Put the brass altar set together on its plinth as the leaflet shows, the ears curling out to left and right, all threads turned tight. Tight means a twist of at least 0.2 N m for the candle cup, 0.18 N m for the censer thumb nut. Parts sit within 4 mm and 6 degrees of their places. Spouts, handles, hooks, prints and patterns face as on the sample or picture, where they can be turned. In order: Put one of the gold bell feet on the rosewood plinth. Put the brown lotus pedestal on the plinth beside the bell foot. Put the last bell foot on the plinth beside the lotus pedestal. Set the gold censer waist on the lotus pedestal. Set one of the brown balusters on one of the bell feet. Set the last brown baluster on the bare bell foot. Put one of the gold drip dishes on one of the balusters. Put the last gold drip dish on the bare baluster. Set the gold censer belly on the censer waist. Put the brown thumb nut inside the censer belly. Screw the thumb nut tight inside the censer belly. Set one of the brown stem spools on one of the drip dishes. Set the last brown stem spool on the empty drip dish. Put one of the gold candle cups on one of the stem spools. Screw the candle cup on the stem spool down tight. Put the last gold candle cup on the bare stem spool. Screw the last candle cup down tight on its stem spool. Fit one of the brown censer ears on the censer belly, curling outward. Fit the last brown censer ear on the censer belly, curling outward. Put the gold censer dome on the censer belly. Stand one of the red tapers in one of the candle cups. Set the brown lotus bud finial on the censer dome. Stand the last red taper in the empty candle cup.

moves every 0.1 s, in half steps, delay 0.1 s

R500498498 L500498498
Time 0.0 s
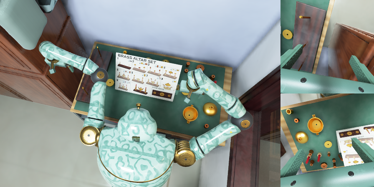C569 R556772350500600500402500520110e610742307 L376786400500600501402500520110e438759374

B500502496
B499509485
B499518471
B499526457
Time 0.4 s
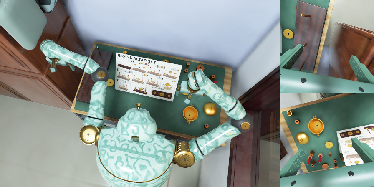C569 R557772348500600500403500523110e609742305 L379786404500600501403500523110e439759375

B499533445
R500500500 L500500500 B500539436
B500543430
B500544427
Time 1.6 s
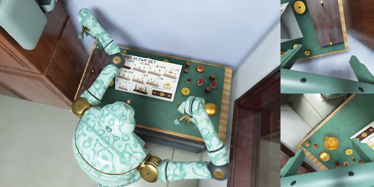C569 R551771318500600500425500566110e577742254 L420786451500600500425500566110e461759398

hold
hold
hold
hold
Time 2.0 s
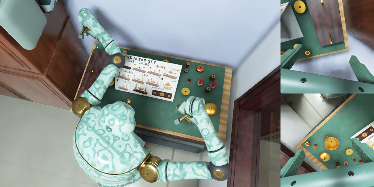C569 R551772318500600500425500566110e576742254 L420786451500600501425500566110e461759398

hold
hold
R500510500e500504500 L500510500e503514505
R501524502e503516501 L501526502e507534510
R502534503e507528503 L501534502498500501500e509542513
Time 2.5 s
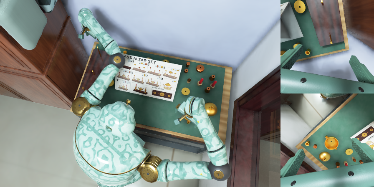C569 R551772318500600500425500566110e576742254 L421787451500600501425500566110e461760398

R500526500e506524501 L500526500e508532512
R497510495 L497508495502500499500e503514508
R495496493
hold
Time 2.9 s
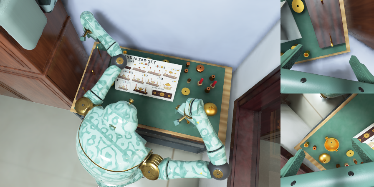C569 R552778318500600500425500566110e577747254 L421792451500600501425500566110e463767400

hold
hold
L493492486497498502500
L482484466492498506500e507470485
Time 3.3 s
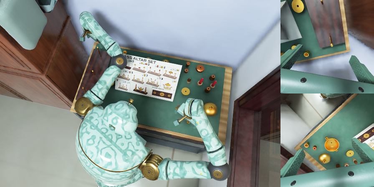C569 R551778318500600500425500566110e577747254 L421792451500600501425500566110e463767400

R499500498 L471476444488496511500e513458476
L463468429483496514500e513462476
L458460415478494518500e511466478
L455454407476492519500e514462471
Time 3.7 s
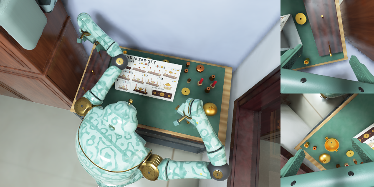C569 R551778318500600500425500566110e577747254 L415788440493599492423500564110e465760396

L454450403476492519500
L459448402475492520500
L463444404473490521500
L466442405472488519500
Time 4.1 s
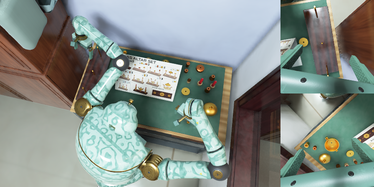C569 R551778318500600500425500566110e577747254 L405776418480594473419500559110e468751389

L472438403473486517500
L477434404473484517500e505482482
L484432407471482518500e504480481
L493430412471480518500e504478478
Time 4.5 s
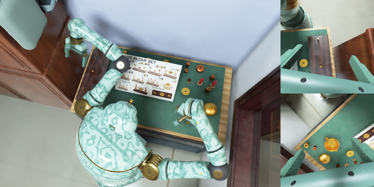C569 R551778318500600500425500566110e577747254 L400763397473584453413500550110e469746384

L502428418471478515500
L509430425472476512500
L520434438474474511500
L527436447475474510500e497496499
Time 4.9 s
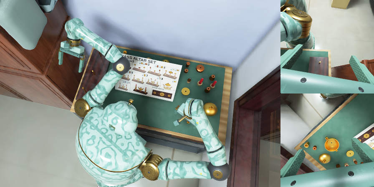C569 R551778318500600500425500566110e577747254 L401748380474569433406500535110e469741380

L533446463476476507500e496516519
L533456477479476505500e489548554
L530464487484476501500e456610616
L534470496486476500500e398658658
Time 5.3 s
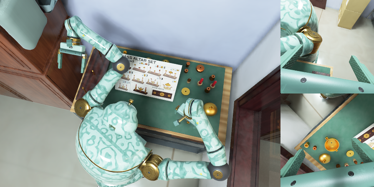C569 R552778318500600500425500566110e577747254 L408737373485557419402500518110e465752393

L542474505487478502500e344652644
L545476508488480504500e322610601
L538482510490480502500e296570563
L537488515491480501500e283534531
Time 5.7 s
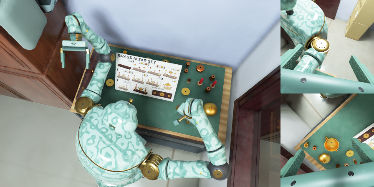C569 R551778318500600500425500566110e577747254 L415733374496551414400500505110e440773413

L535494522490480500500e330510504
L533494523492480498500e389492491
L533496523494482499500e390474479
L531502527496484501500e378460465
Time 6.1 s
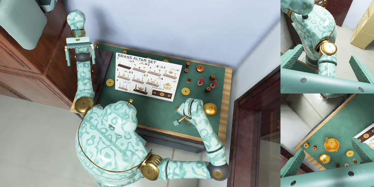C569 R551778318500600500425500566110e577747254 L424731378509546412401499490110e400774415

L523506530494484499500e403460465
L523506530496482498500e445474477
Re500500500 L529504531497484499500e470474482
L524506527500488500500e469462476
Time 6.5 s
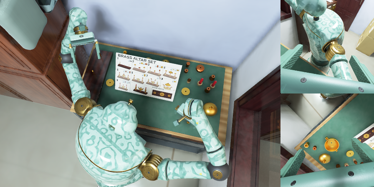C569 R551778318500600500425500566110e577747254 L430732385519543412402499479110e386767409

L515508526502488499500e471472479
L514510527500488500500e490488492
L518512529500488500500e500498500
L519510528500488500500
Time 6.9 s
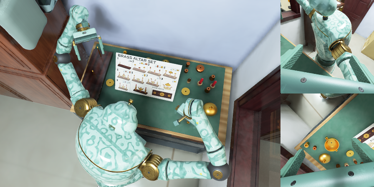C569 R551778318500600500425500566110e577747254 L434734391526543413404499471110e382764406

L518508526501488502500
L527520542501484502500
L544536567503476501500
L552546583503470501500
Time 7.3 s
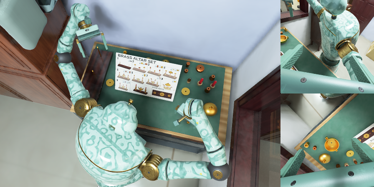C569 R551778318500600500425500566110e577747254 L438737397534543416407499462110e383764407

L552552586504470502500
L551556581504470502500
L551560577504470502500
L553564573504472502500e514514510
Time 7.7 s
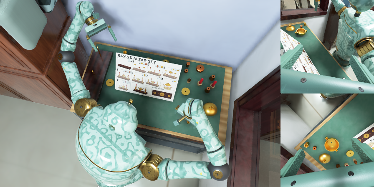C569 R551778318500600500425500566110e577747254 L450748415550545426418499443110e387766409

L553568570504472502500e514514510
L550566562504472502500
L545562554504476502500
L535550539501482502500
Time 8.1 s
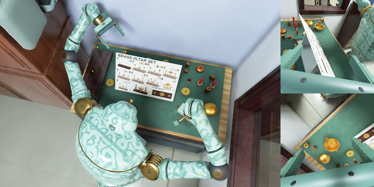C569 R551778318500600500425500566110e577747254 L461762431563548439431499428110e390770411

L525534526501486502500
L514516513
hold
L500500500
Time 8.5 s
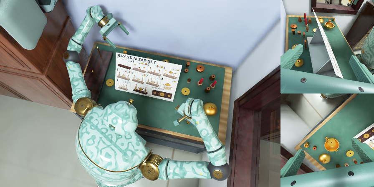C569 R551778318500600500425500566110e577747254 L467770437568549446438499421110e392773412

hold
hold
L509502506503496501500
L523506518504490502500
L542518532505482504500
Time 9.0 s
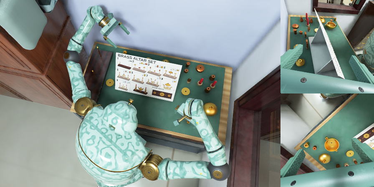C569 R551778318500600500425500566110e577747254 L468771439569550448440500420110e392773412

L560530544505476507500
L571548543506474508500
L573566535506474508500
L565582523506478508500
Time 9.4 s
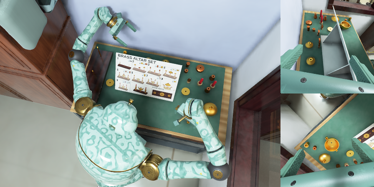C569 R551778318500600500425500566110e577747254 L482780447574556462455500411110e399774414

L557592512504484509500
L550598502504488509500
L543600495505492507500e507528503
L539602493505496507500e514532503
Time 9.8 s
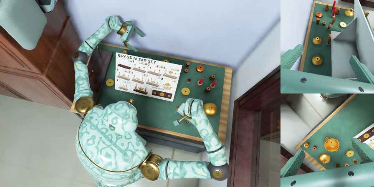C569 R551778318500600500425500566110e577747254 L494800449574561472464500407110e402781416

L537602494503498508500e524534503
L537604497503498508500
L535602498504498509500
L532596500504500509500
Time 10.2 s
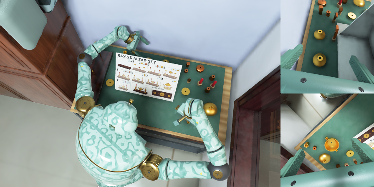C569 R551778318500600500425500566110e577747254 L502823449570566474466500406110e407788416

L528588502503500508500
L523570501503500505500
L516546501502502503500
L507522500
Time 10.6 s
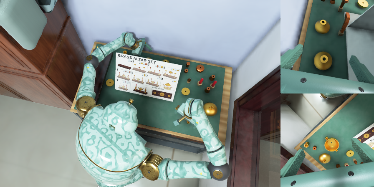C569 R551778318500600500425500566110e577747254 L508840449567570475465500406110e416795416

L502508499501500502500
hold
hold
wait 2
L499496498
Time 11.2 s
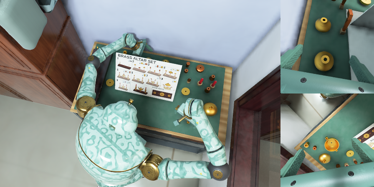C569 R551778318500600500425500566110e577747254 L509842449566571475465500406110e418796416

hold
hold
L500498500500500500465
hold
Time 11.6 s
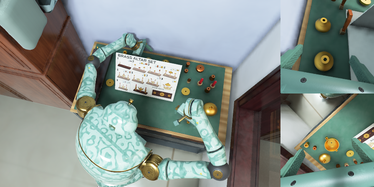C569 R551778318500600500425500566110e577747254 L509842449566571475465500406107e418796416

L499498498
hold
hold
L500508500
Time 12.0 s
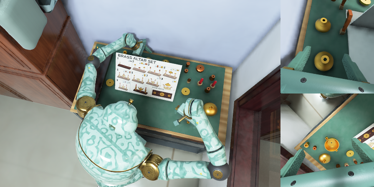C569 R551778318500600500425500566110e577747254 L509841449566571475465500406075e418796416

L500518500
L499528498
L499536498
L499536498
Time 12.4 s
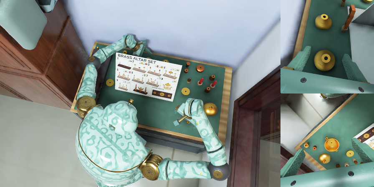C569 R551778318500600500425500566110e577747254 L509846449566571475465500406075e418798415

L500530500
L498522501
L499518498
L499510498
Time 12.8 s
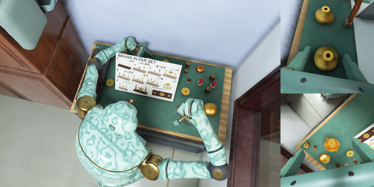C569 R551778318500600500425500566110e577747254 L509853449566571475465500406075e420801415

hold
hold
L500500500500500500460
L500500500500500500460
L499498498500500500460
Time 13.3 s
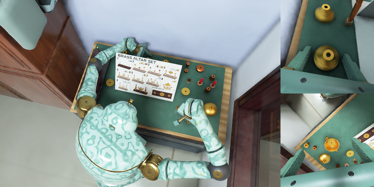C569 R551778318500600500425500566110e577747254 L509854449566571475465500406060e420802414

L497498499500500500490
L500498500500500500490
L500498500500500500490
hold
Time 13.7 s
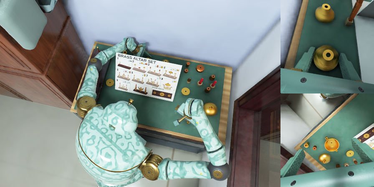C569 R551778318500600500425500566110e577747254 L509854449566571475465500406057e420802414

hold
L499498498
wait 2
L499484498
L496468498
L482450498
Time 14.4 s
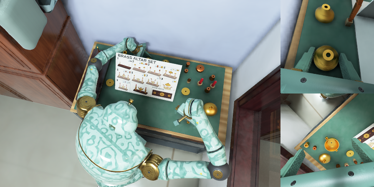C569 R551778318500600500425500566110e577747254 L509852449566571475465500406057e419800415

L462442497500502500500
L434440497500506500500
L417440496499508498500
L408444500499510498500
